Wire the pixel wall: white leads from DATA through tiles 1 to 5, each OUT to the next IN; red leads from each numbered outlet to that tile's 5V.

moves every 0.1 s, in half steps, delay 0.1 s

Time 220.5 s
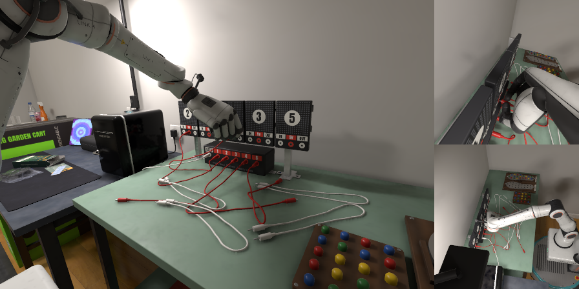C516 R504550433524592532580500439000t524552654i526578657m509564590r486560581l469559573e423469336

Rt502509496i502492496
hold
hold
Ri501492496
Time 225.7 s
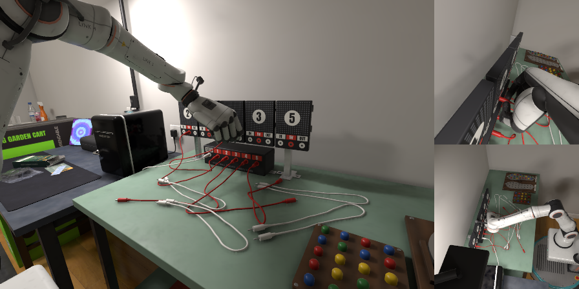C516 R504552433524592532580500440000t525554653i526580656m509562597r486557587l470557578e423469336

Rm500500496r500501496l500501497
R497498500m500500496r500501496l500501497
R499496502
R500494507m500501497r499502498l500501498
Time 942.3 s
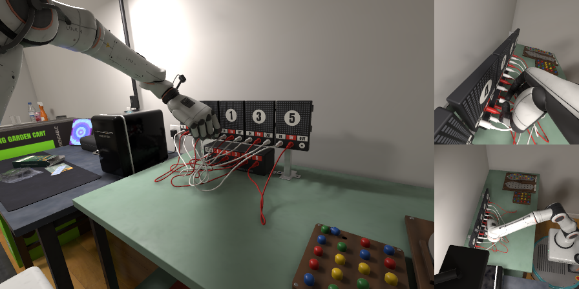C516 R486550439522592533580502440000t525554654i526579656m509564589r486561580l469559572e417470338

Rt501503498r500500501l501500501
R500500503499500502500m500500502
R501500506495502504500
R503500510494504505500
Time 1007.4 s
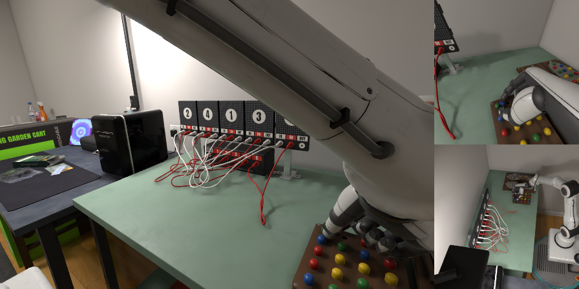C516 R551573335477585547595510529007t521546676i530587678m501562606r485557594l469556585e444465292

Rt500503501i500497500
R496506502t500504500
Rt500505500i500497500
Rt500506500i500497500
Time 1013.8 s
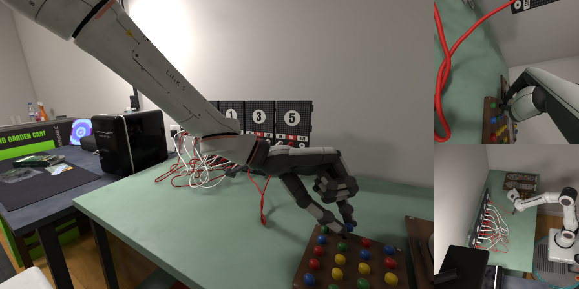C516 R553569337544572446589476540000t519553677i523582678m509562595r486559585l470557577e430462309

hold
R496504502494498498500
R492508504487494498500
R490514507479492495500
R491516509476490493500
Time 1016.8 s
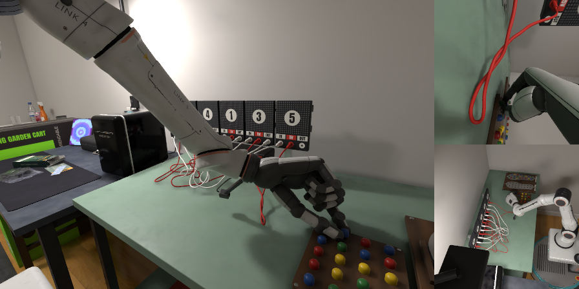C516 R551574338551556434584486552000t516554677i523582678m509563594r486559583l469558575e434465315

hold
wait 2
Rt502503499i501497499
Rt501500500i500499500
Rt500499500i500501500
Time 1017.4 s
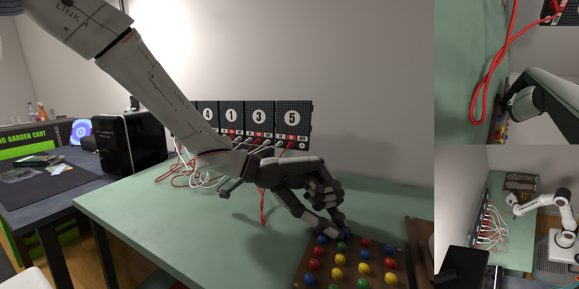C516 R552574338551556434584486552000t516553677i523581678m509564592r486560582l469558574e435465315

Rt500499500i500502500
Rt501498500i500503500
Rt501498500
Rt501498500i500503500
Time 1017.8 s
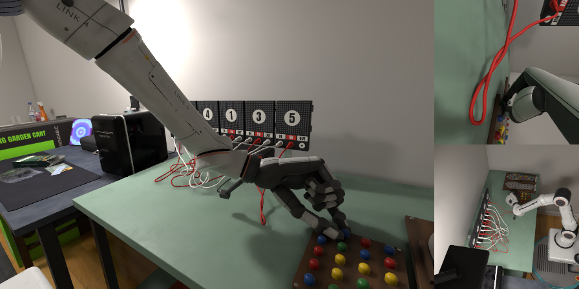C516 R552574338551556434584485552000t515552677i523582678m509564592r486560582l469558574e435465315

Rt501498500i499503500
Rt501498500i499504500
R497504500
Rt502497501i500503501
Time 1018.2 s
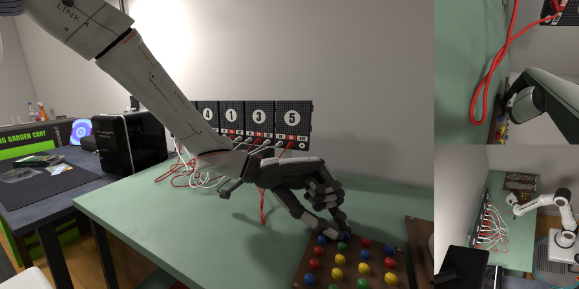C516 R552574338551556434584485552002t515551676i522584677m509564592r486560582l469558574e435465315

Rt507499501m499498514r500497512l501497510
Rt507503500i500498500m499498512r500497511l501497509
Rt507505499i501494498m500499504r500499504l501499503
Rm500500495r500500496l501501496
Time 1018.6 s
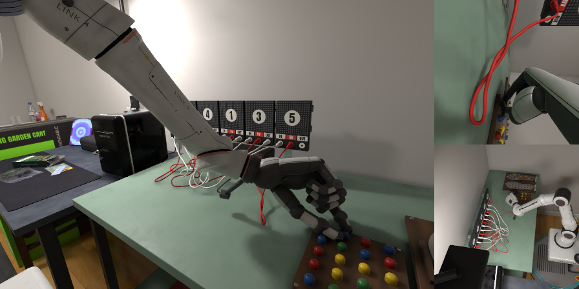C516 R552574338551556434584486552002t515551676i522586678m509561602r486557591l470555582e435465315

R497502500l501501496
R497500500m500500496r500501496l501501497
R497494500t505504500m500500496r500501496l500501497
R497488500m500500496l500501497
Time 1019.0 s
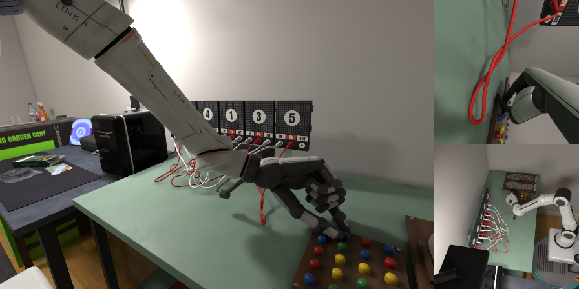C516 R552574338551556434584486552000t517554675i523581677m509562598r486557587l470556578e435465315

R497484500t502502500m500501496r499501497l500501498
R497478500t500497500i499502501m500501499r499501499l500501500
R497474500t500493501m500500512r500499511l501498509
R497474500i499502501r500498511
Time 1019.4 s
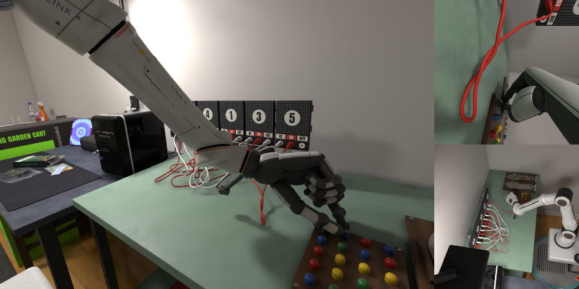C516 R552571338551556434584486553000t521556675i523580676m509563593r486559583l469558575e433464314

R498474499505500503500t500496501i500502501
R498470496511500508500i500501501l500500502
R496476495511500508500
R497488498
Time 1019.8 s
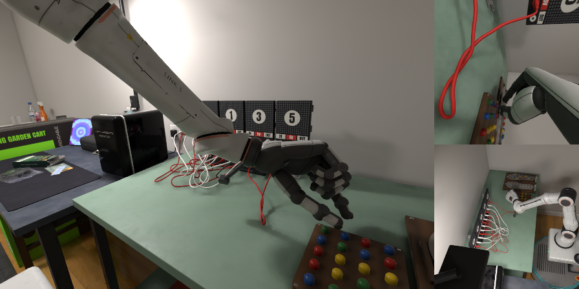C516 R552565338549560437584486552002t521550676i523584678m509562605r486557594l470555584e428461309

hold
hold
R496492495510500507500t500497500i499503500
R495482489518500516500t500491500i499508500
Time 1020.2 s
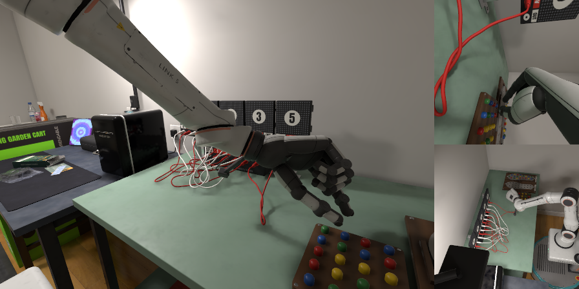C516 R551563338548563438585486552002t521550676i523583678m509562605r486557594l470555584e427461308

R495476487524498517500t500486500i499514500
R494478488526498519500t500483500i499517500
R494478488526498519500t500484500i499517500
R495478489524498517500
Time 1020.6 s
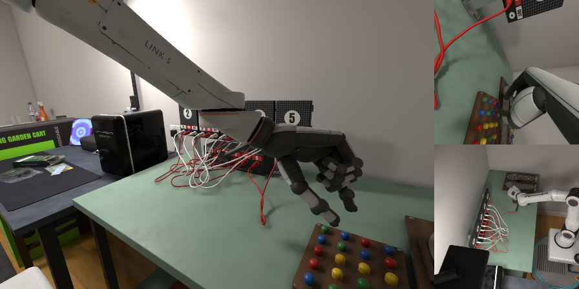C516 R550560336539577450586489550022t521536676i522596678m509562606r486557594l470555584e421459301

R495480489523500516500i500505500
R496482492521500515500
R496484492520500517500
R494488491518500516500
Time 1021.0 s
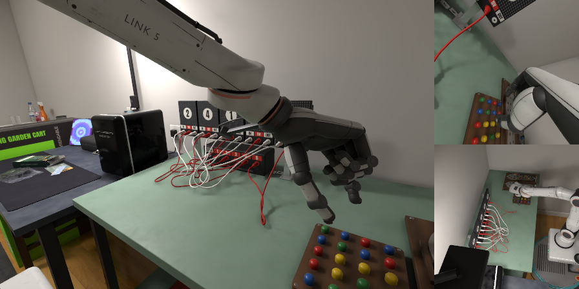C516 R549556334530588464587491549037t521526676i521607678m509562606r486557594l470555584e416458297

R496486492520498514500
R494486491521498515500
R496486492523500516500
R496486492524500517500
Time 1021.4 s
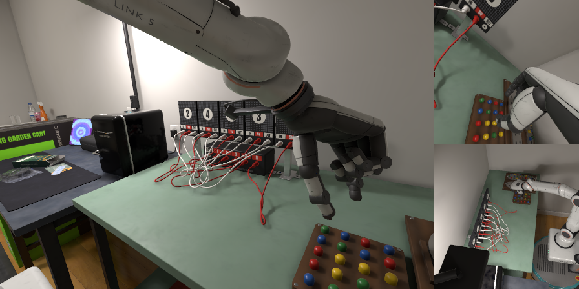C516 R549553332520595477587494549038t521526676i521607678m509562606r486557594l470555584e415457295

R496484492524498517500
R494482491523498519500
R494482491523498519500
R495484489526498519500
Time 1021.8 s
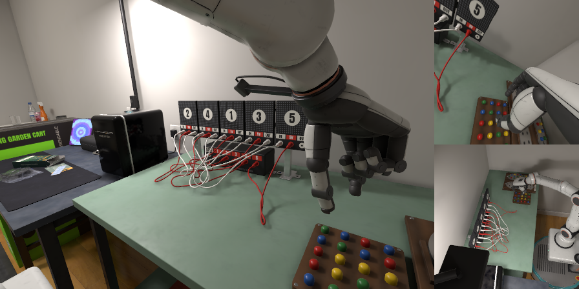C516 R548549331507600494587497549038t521526676i521607678m509562606r486557594l470555584e417458294

R495486489524500517500
R496488492520500514500
R496490495513500512500
R497496498507500507500
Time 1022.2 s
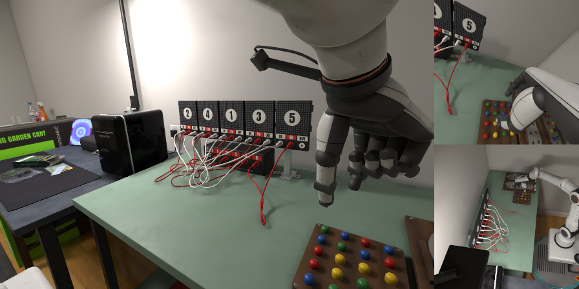C516 R547546329496599510587499549038t521526676i521607678m509562606r486557594l470555584e421458294

hold
R497502500
R497502500500500500500
hold
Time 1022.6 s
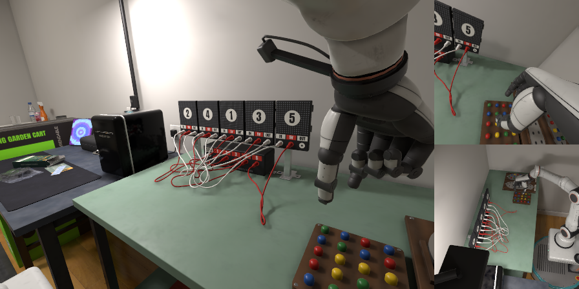C516 R546545329492599515587500549038t521526676i521607678m509562606r486557594l470555584e422458293

hold
hold
hold
hold
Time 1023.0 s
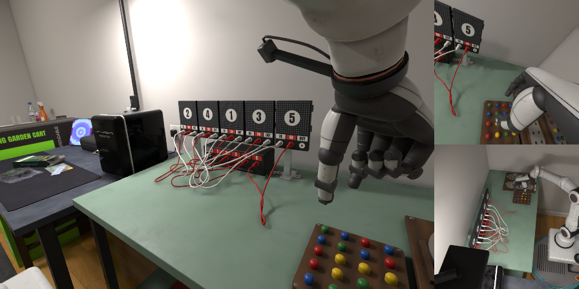C516 R546545329491599515587500549038t521526676i521607678m509562606r486557594l470555584e422458293

hold
hold
hold
hold
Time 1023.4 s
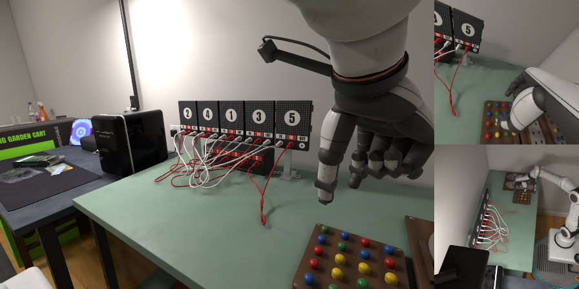C516 R546545329491599515587500549038t521526676i521607678m509562606r486557594l470555584e422458293

done
